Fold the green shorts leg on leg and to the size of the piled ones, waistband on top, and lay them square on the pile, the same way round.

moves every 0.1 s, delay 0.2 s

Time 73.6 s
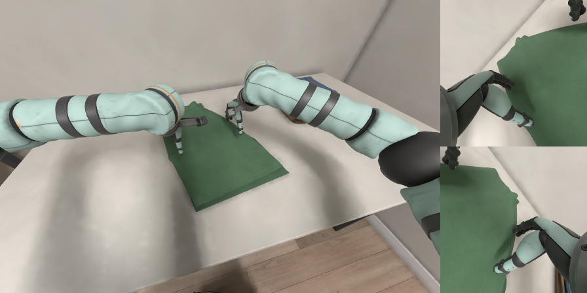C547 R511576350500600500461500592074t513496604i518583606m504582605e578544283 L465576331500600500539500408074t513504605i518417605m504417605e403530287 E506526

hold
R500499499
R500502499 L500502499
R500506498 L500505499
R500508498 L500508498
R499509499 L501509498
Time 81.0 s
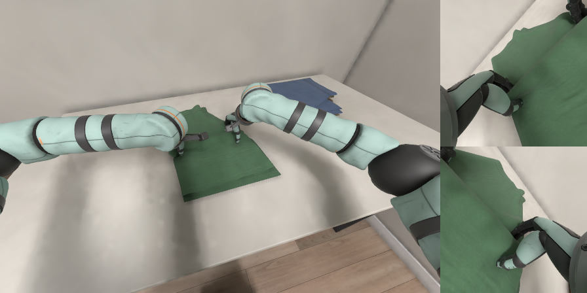C546 R510587350500600500461500592059t513502604i518574606m504574605e578551283 L465587331500600500539500408010t514470602i518448604m504446604e402536288 E506526

Rt503543493i499474497m500486498
Rt504548487i499469494m500484497 L500501498t499502501
Rt503537486i500475493m500483497 Lt499503501i500499501m500499501
Rt501517493i500485495m500487498 Lt499509501i500492501m500493501
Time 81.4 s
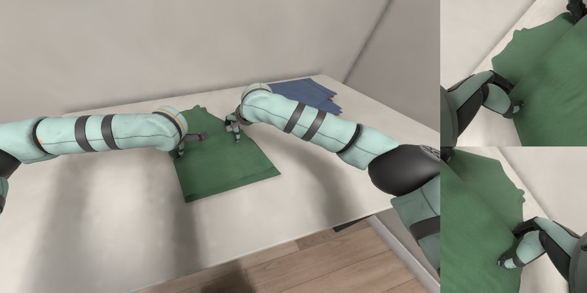C546 R510587350500600500461500592040t513514604i517566605m503569604e578551283 L465587331500600501539500408013t513473603i518449605m504446605e402537288 E506526

Rt500506499i500490498m500492500 Lt500515501i500484501m500487501
R501501499t499499502i500494500m500496501 L500501499t500516500i500482500m500485500
Rt499496503i500497501 Lt500514500i500483499m500486500
R501502499t499496502 Lt500511500i500487499m500490500
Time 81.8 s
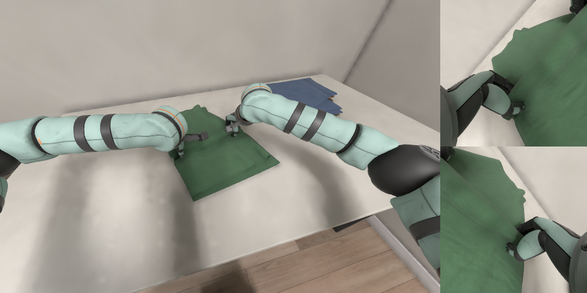C546 R510587350500600500461500592006t515536599i517553603m503555603e578551283 L465587331500600500539500408023t513479604i518445606m504442605e402536287 E506526

R501503499t499496502m500497501 Lt500509500i500490499m500492500
Rt499497501i500499500m500498501
Rt499497501i500500501
R501503499t499497501 Lt500498499i500500501m500498500
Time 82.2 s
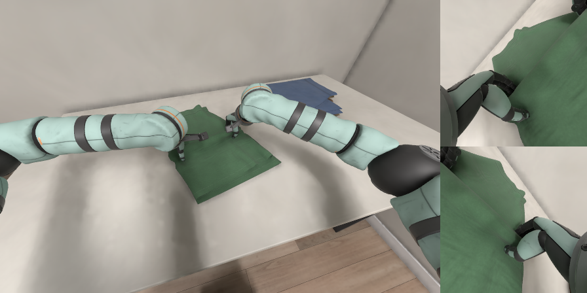C546 R510587350500600500461500592010t514531602i517552604m503554604e578551283 L465587331500600500539500408051t513492604i518428605m503429605e402536288 E506526

Ri500501500 Lt501481498i500513500m500505500
R501502499 Lt502465493i499524498m500511499
Rt499498501 Lt503458487i499530494m500515498
L501501499t502471490m500513498
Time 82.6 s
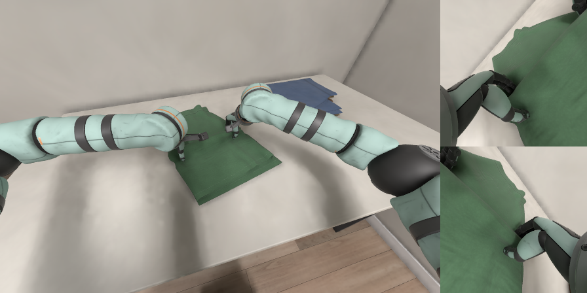C546 R510587350500600501461500592012t513528603i517552605m503553605e578551283 L465587331500600500539500408045t513487604i518430605m504429604e402536288 E506526

Rt499496501i500502501m500501500 Lt501488495i500511497m500507499
R501503499t499491501i500507501m500506501 Lt500505502i500501500m500499501
Rt499485501i500513501m500512501 Lt499520506i501491502m500492502
R501502499t500484501i500514501m500513501 Lt498525506i501488502m500491502
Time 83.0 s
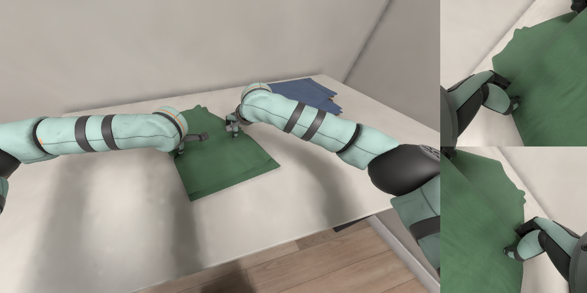C546 R510587350500600500461500592013t513528604i517553605m503554605e578551283 L465587331500600500539500408007t514463599i517445603m504442603e402536288 E506526

Rt500484500i501514500m500513500 Lt498525504i501486502m500491502
Rt500487500i501511500m500510500 L500501500t499520501i501488501m500493501
Rt500490500i501509500m500508500 Lt500516500i500491500m500495501
Rt500492500 Lt500511499i500493500
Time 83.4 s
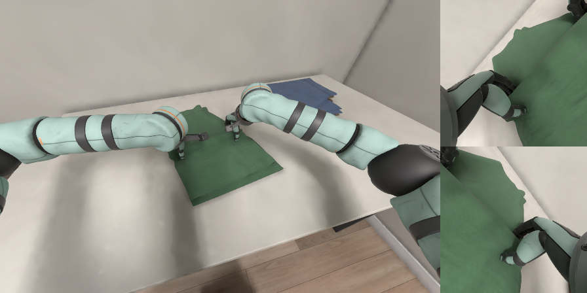C546 R510587350500600500461500592039t513514604i518565605m503566605e577551284 L465587331500600500539500408039t513485605i518435605m504433605e402536288 E506526

Rt500495500 L500501500
Rt500502500i500501500 Lt500498500i501500500m500499500
Rt501517499i500491500m500496500 Lt501475498i500515498m500507499
R501503500t502532493i499481497m500490498 Lt503458490i499526494m500513497
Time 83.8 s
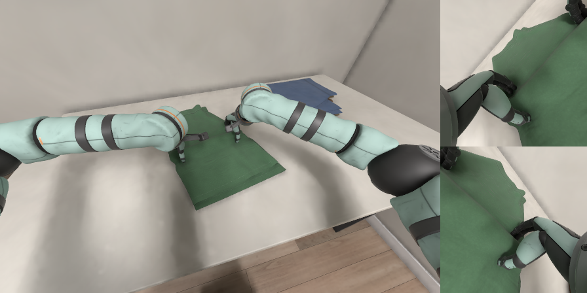C546 R510587350500600500461500592051t512507604i518571605m503571605e577551284 L465587331500600500539500408054t513497604i518430605m504431605e402536288 E506526

Rt504544484i499471493m500485497 Lt504455485i499529492m500515496
Rt504534487m500486498 Lt503469488m500514497
Rt502516492i500488496m500493499 Lt502486494i500512497m500507499
Rt500498501i500498500m500501501 Lt500500501i500502500m500499501
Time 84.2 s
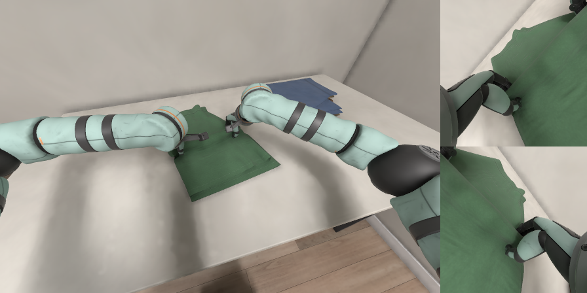C546 R510587350500600500461500592014t514532600i517556603m504562603e577551283 L465587331500600500539500408008t514466599i517448602m504442603e402537288 E506526

Rt499482505i500508502m500506502 Lt499516504i500491502m500492502
Rt498477506i500511503m500508503 Lt498522504i501487502m500490502
Rt499476505i501513503m500508503 L500501499t498523504i501486502m500490502
Rt499480502i501512502m500507502 Lt499519502i501487502m500492502
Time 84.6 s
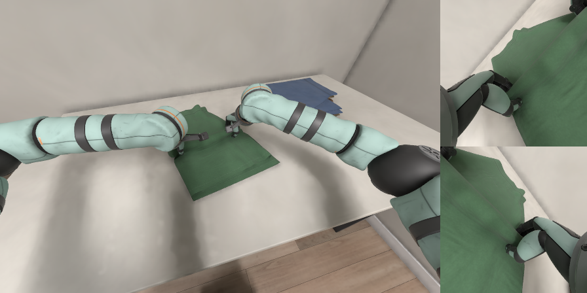C546 R510587350500600500461500592015t514530601i517555603m503559603e578551283 L465587331500600500539500408015t514471602i517446603m504441604e402536288 E506526

Rt500484501i501510501m500506501 Lt499514501i500490501
R500503500t500489500
Ri500506500 Li500495500
Rt500497500 Lt501498500i500499500m500499500
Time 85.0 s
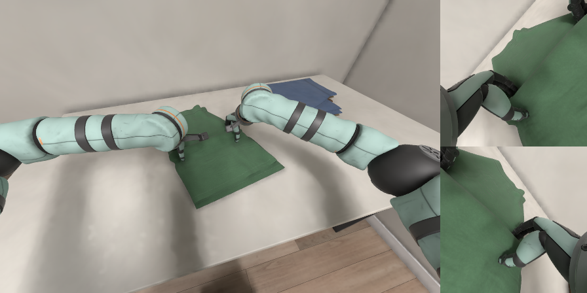C546 R510587350500600500461500592045t513509605i518566606m503566605e577551284 L465587331500600500539500408046t512492605i518433606m504433605e402537288 E506526

Rt501512499i500493499m500497499 Lt502479497i500511498m500505499
Rt502531494i499481496m500491498 L500501500t503462490i499522495m500511497
R501502500t504545485i499471491m500486496 Lt505454483i499529492m500515496
Rt504540484i499474491m500485496 Lt503468486m500513496
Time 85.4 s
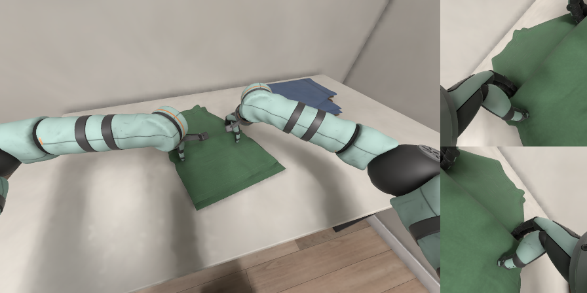C546 R510587350500600500461500592045t513509605i518566605m503567605e577551284 L465587331500600500539500408038t513486604i518436605m504435605e402537288 E506526

R501501499t502521491i500484495m500489498 Lt502485493i500512496m500507499
Rt501508498i500489498m500495501 Lt500499500i501503500m500500501
R501501499t500502501i501493500m500498502 Lt499515505i501493502m500494503
Rt500499502i500495500 Lt498520505i501490502m500492502
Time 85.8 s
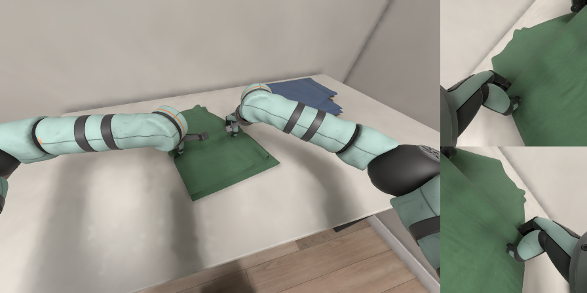C546 R510587350500600500461500592004t514535599i517551603m503553602e577551283 L465587331500600500539500408005t514464599i517448603m504445603e402536287 E506526

Rt499498502i500496500 Lt498522504i501488502m500492502
Rt499498501i500497500m500499501 Lt499518502i500490501m500493501
Rt499498501i500498500 Lt500514501i500492501m500495501
Rt500498501i501499500 Lm500496501
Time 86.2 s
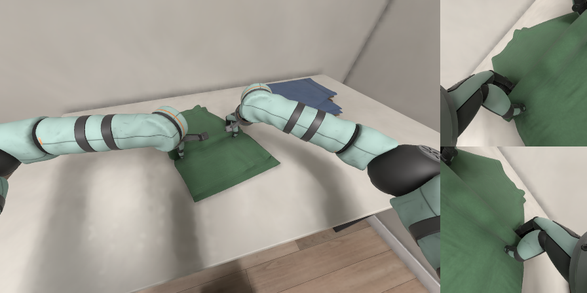C546 R510587350500600500461500592008t514531602i517550604m503552604e577551283 L465587331500600500539500408027t513479604i518441605m504439605e402536288 E506526

Rt500497501i501500500m500500501 Lt500497500i500499500m500499500
Rt500494501i500505501m500504501 Lt501477496i500510498m500505499
Rt499490501i500509501m500507501 Lt503462488i499521494m500511497
R501502499t499489501i500511501m500508500 Lt505455479i499528490m500515495
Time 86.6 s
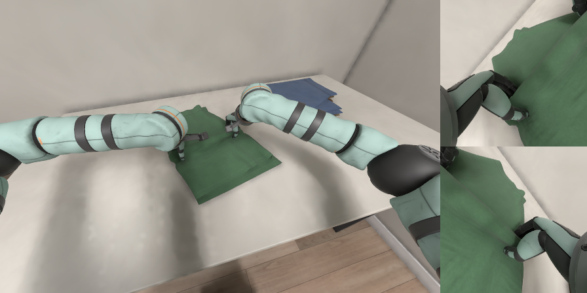C546 R510587350500600500461500592010t513529603i518550604m503552605e577551284 L465587331500600500539500408040t513489605i518436605m504435605e402536288 E506526

Rt499489501i500511501m500509501 Lt504470485i499520493m500512497
Rt500491501i500510501m500508501 L500501499t502485494i500513496m500506499
Rt500492501i500509501 L500501499t501492498i501509498m500504500
Rt500493501 Lt501498501i501505500m500502501
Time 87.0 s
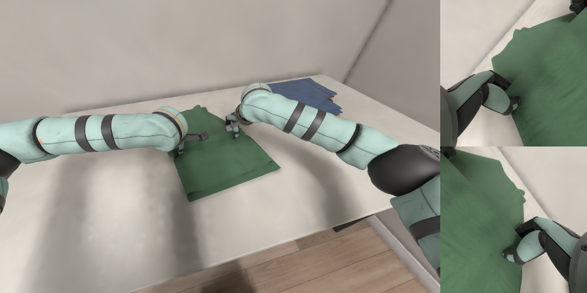C546 R510587350500600500461500592025t513521604i517558605m503559605e577551283 L465587331500600500539500408005t513463599i516447603m503445603e402536288 E506526

Rt500503500i500499500m500500501 Lt500499500i501504499m500502500
Rt501517497i500490498m500495499 Lt500505502i501500500m500499501
Rt503531490i500480494m500490497 Lt499512503i501496501m500497501
Rt505539481i499474490m500486495 Lt499514503i501494502
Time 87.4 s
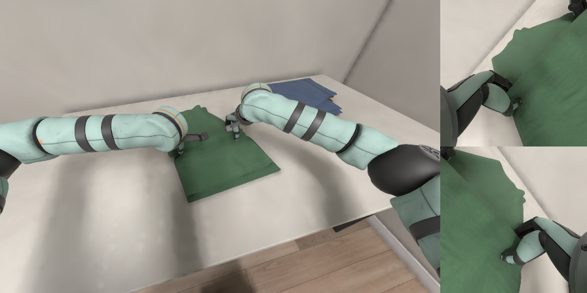C546 R510587350500600500461500592031t513518604i517561605m503562605e577551284 L465587331500600501539500408007t513466601i517447604m503445604e402537288 E506526

Rt503526487i499483493m500490497 Lt499513502i500493501m500496501
Rt501513495i500489497m500495500 Lt500511501i500493501m500496501
Rt502505499i503493499m500499501 Lt500509501i500494501m500496502
R501501499t501501500i502496500m500500501 Lt500508501i500495501
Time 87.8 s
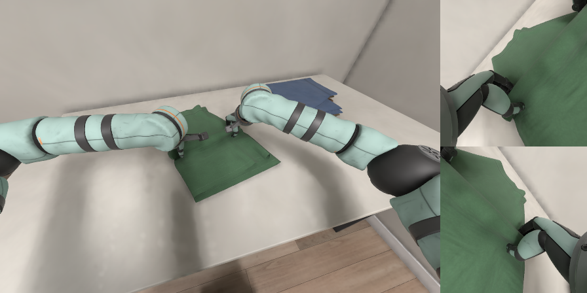C546 R509587350500600500461500592003t513536600i515551603m503553602e577551283 L465587331500600500539500408021t513477604i518444605m503443604e402536288 E506526

R501502499t500499501i501497500m500500501 L500501499
Rt499498501i500498500
R500503500t499498501m500500501 L500501500t500492499i500504500m500502500
Rt499495502i500501501m500502501 Lt502474493i500515496m500508498
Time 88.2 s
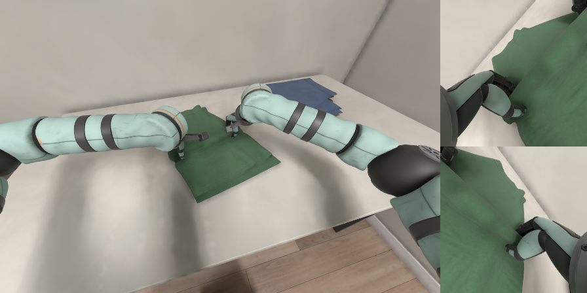C546 R510587350500600500461500592007t514533602i517552604m503553604e578551283 L465587331500600500539500408030t513483605i518440605m503441605e402536288 E506526

R501502499t499491502i501504501m500503501 Lt504460483i499524491m500513495
Rt499490502i501505501m500504501 Lt505463481i499525489m500514495
Rt499490501i501506501m500504501 Lt503478489i500516494m500509497
Rt499491501i500506501m500504501 Lt502486494i500512496m501506498
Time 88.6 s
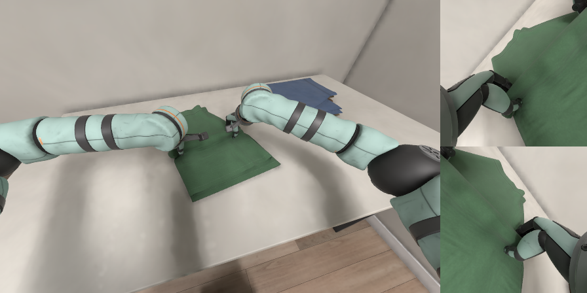C546 R510587350500600500461500592011t513529603i517552604m503553604e578551283 L465587331500600500539500408006t513466601i517449603m503447604e402536288 E506526

Rt500494501i500503501m500501501 Lt501489496i499510497m501505499
R500502500t500499501m500501501 Lt500492498i498507498m500504499
Rt501512497i500494498m500497499 Lt500496499i500505499m500503500
Rt503523491i500486495m500493497 Lt500498500i500504500
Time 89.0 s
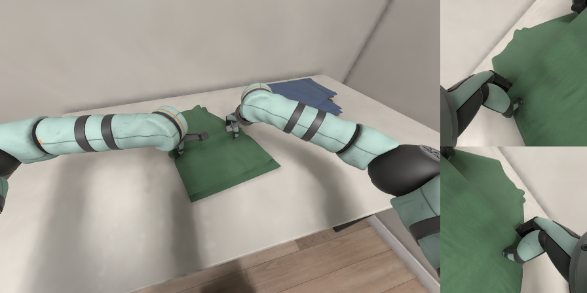C546 R510587350500600500461500592018t513524604i517554605m504555605e578551283 L465587331500600500539500408006t514467602i518449604m504448604e402536288 E506526

R501502499t505534483i499479491m500489496 Lt500495499i500505499m500503500
Rt505532481i499479490m500489496
Ri499479490 Lt501485494i499510496m500506498
R501501500t505530481i501478489m501490496 Lt503474487i499517492m501510496
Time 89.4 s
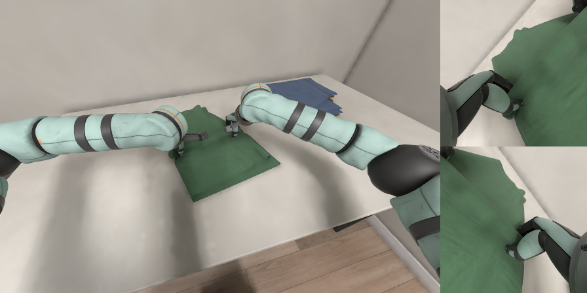C546 R510587350500600500461500592003t513534601i516549603m503550603e577551283 L465587331500600500539500408007t514469603i518450605m503449604e402536287 E506526

R501502499t505530481i500477489 Li499518492
Rm501489496
Ri498476488 Lt505468481i500523488m500512494
Rt505531480m500488495 Lt505466479i499525487m500514494
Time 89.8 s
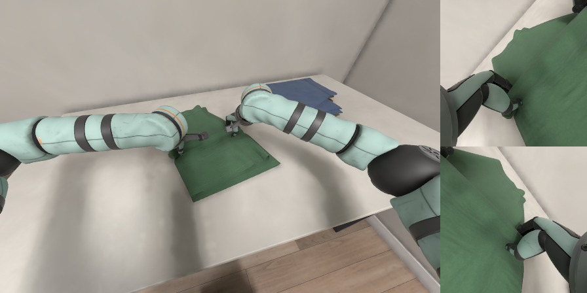C546 R510587350500600500461500592002t514535601i518550604m504550603e577551283 L465587331500600500539500408005t513467603i516450604m504450604e402536288 E506526

Lt505466478
Ri498475487 Li499526486m500514493
Rt504532479m500488494 Lt505465478m500514493
hold
Lt505465477i499527486m500514493
Lt505465477
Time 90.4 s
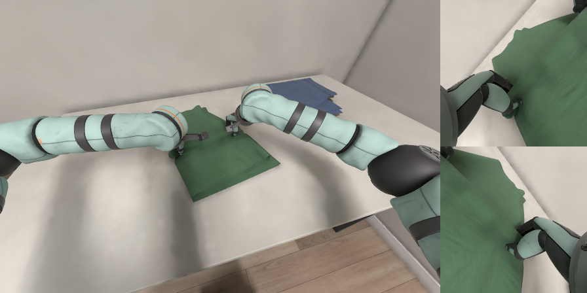C546 R510587350500600500461500592002t514535602i518549604m504549604e578551283 L465587331500600501539500408004t513467603i517450605m504451605e402536288 E506526

Li499527485m499515493
Lt505464477i499528485
L500501499
hold
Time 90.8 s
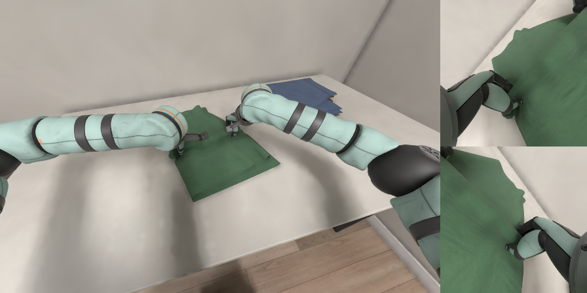C546 R510587350500600500461500592002t514535602i518549604m505549604e578551283 L465586331500600501538500408003t514467603i517451605m500454604e402536288 E506526

Lt506463476i499528484
hold
Lm504513493
R501501499 L500501499
R501500499 L500499499
R501497500 L500497499
R501494499 L500495499
R501491499m500487494 L500493498
R501489499 L500490498
R501488498 L500488499500499500500t505463476
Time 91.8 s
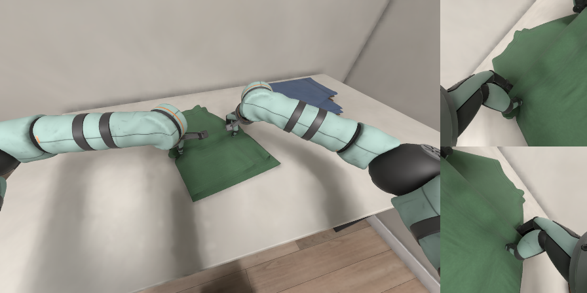C546 R510586350500600500461500592002t514535602i518549604m505549604e578550283 L465585331500600500538500408002t514467603i517451605m501454604e402535287 E506526

R501486498t504533479 L500487499
R500484499 L500485499
R500482499 L501483499
R501480499t504533478i498474486 L501481498
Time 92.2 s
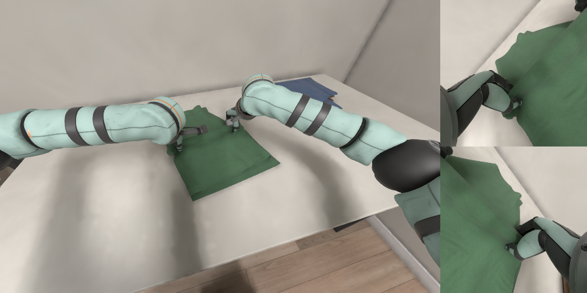C546 R510581350501600500461500592001t515535602i518549604m507549604e578548283 L465581331500600500539500408002t514467603i517451605m501454604e402533287 E506526

R501478499 L500478498
R501476499 L500476499
R501474499 L500475499
R501474499 L500474499
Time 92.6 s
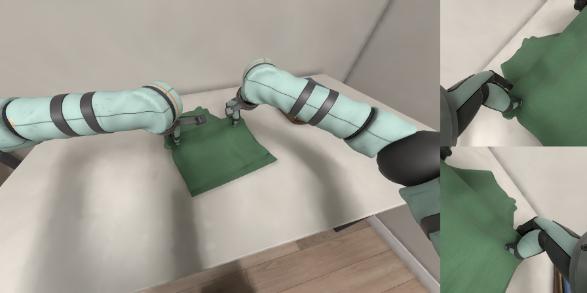C546 R510573350501600500461500592001t515535602i518549605m507549604e577543283 L465573331500600500539500408002t514467603i517451605m501454604e402528286 E506526

R501474499 L501474499
R501475499 L501474498
R501475498 L500474499
R500476498 L500475499
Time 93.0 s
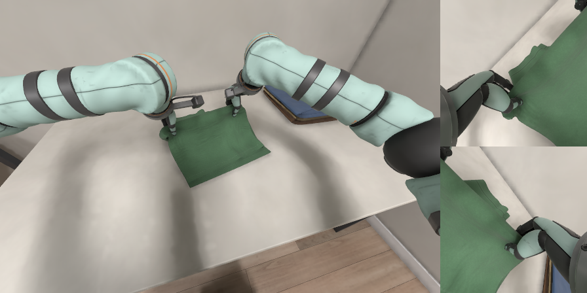C546 R510563350501600500461500592001t515535602i518549605m507549604e576537284 L465563331500600500539500408002t514467603i517451605m501454604e403522285 E506526

R501478499 L500477499
R501483499 L500483499
R501491499
L501497498
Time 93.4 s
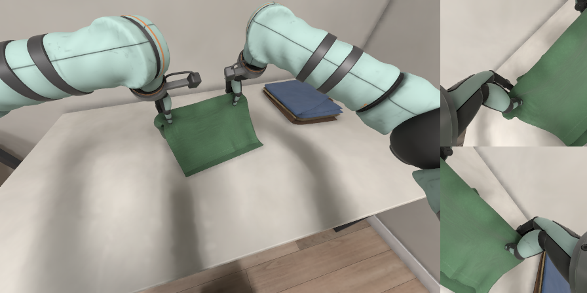C546 R510554350501600500461500592001t514535602i518549605m507549604e574531283 L465554331500600500539500408002t514467603i517451605m501454604e404517283 E506526

hold
hold
L500498499
hold
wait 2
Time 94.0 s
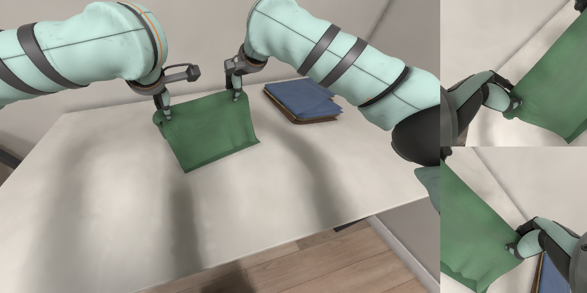C546 R510551350501600500461500592001t514535602i518549605m507549604e573530283 L465551331500600500539500408002t514467603i517451605m501454604e404516283 E506526

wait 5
R501497497500500501500 L500497498
R501495497 L501495498
R501492498 L501492498
R501489498 L500490498
R500487498 L500487499
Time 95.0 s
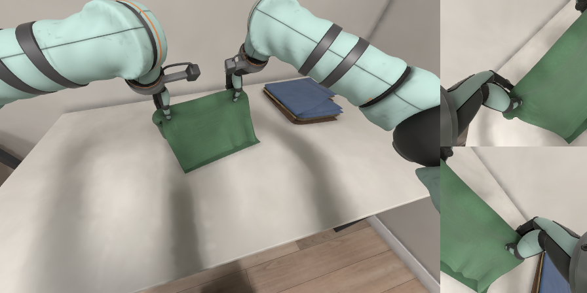C546 R510550350500600500461500592001t514535602i518549605m507549604e574530283 L465550331500600500539500408002t514467603i517451605m501454604e404516283 E506526

R501485498 L501484499
R501482498 L501483498
R501481499 L500481498
R501479499 L500479498
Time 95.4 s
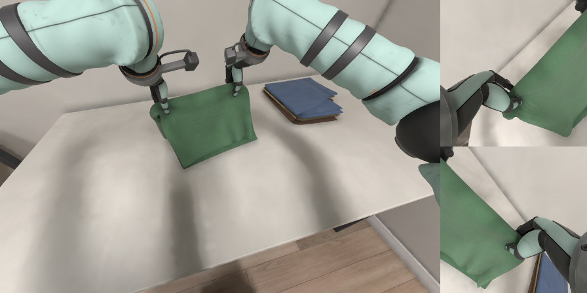C546 R510547349500600500461500592001t514535602i518549605m507549604e573528283 L465546331500600500539500408002t514467603i517451605m501454604e405513282 E506526

R501479498 L501479499
R501478498500501501500 L501479499500501500500
R502478498 L501478500e506497502
R503477498501502501500 L500477502500502501500e507498503
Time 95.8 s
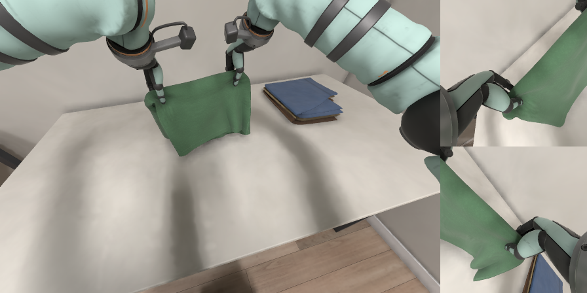C546 R510538349500600500461500592001t514535602i518549605m507549604e570523283 L465538331500600500539500408002t514467603i517451605m501454604e406509281 E506526

R503478498501503501500 L501477503501502502500
R504478498501503501500 L501478504502503502500
R505478498501504501500 L501479506502504502500
R505479498501505502500 L501479508502504502500
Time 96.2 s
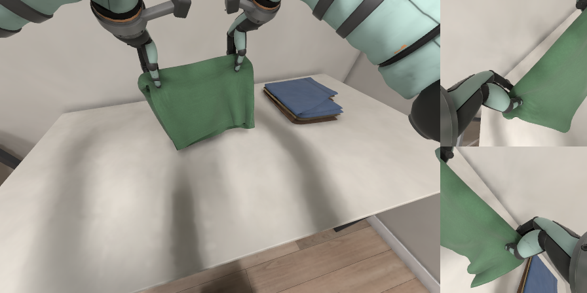C546 R510528349498600500464499593001t514535602i518549605m507549604e568518281 L465528332499600500537500407002t514467603i517451605m501454604e408506281 E506526

R505481497502505502500 L501481509502505502500
R506483497502506502500 L501483510503506502500
R506484497502507502500 L502485511503506503500
R506486497502507503500 L502486512504507503500
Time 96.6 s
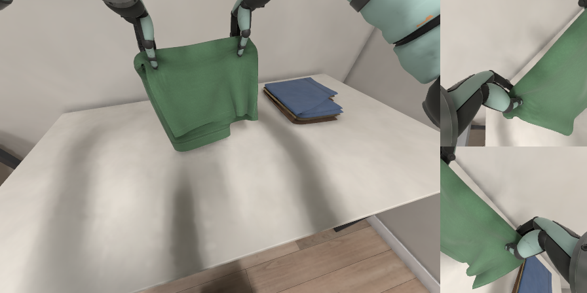C546 R512520349496600502470497595001t514535602i518549605m507549604e567513280 L465520336496600503530504405002t514467603i517451605m501454604e411505282 E506526

R506489497502507503500 L503489513504508503500
R506492497503508503500 L503492514504508503500
R506494496503509503500 L503494515505508503500
R506496496503509503500 L503496515505509504500e507518511
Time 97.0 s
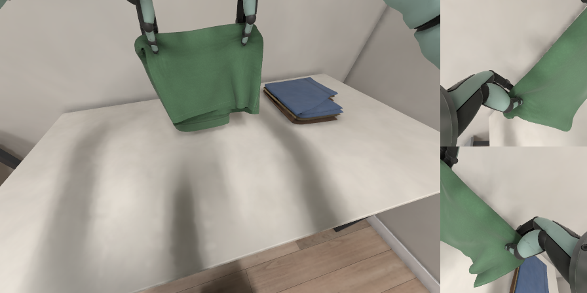C546 R514515349493600506480493598001t514535602i518549605m507549604e568510279 L466515342493599508520509402002t515467603i517450606m501454604e415507284 E506526

R505497496504509503500 L504498516505509504500
R505498496504509503500 L505499517506509503500i498529484
R505498496504509503500 L506499517507510503500
R504498495504510503500 L506499518507510503500
